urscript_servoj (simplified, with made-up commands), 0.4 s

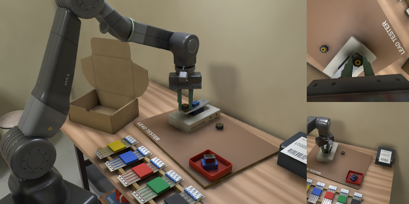R joints 18 37 75 0 69 134, 549 -228 96, 0 0 -100, -47 88 0, 25. Torso joints 343. Camera -302 -662 573, 75 50 -43, 54 -84 -5
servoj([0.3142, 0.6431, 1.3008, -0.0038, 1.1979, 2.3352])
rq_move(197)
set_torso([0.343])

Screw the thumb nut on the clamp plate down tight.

servoj([0.3156, 0.6405, 1.3013, -0.0034, 1.2003, 2.3408])
rq_move(172)
